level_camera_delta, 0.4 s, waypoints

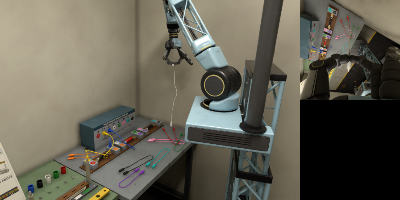R 168 292 1619, 5 99 -14, 98 -8 -20, 0, tips 0 -13 159, 30 114 166, 0 7 162, -30 118 162. Base. Camera 832, 0 32 95, 100 -1 0

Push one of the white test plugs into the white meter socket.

R500500500t500505496i500506495m500493496r500500500
